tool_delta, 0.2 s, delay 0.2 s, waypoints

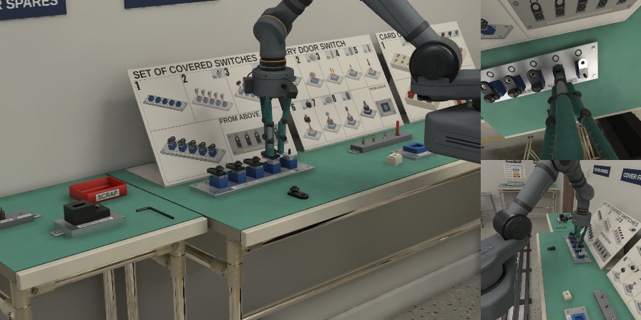R 71 532 1893, 0 100 0, 35 0 94, 21. Base. Camera 601, -1 28 96, 100 2 0

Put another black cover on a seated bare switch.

R500500509500499499479 B500500500
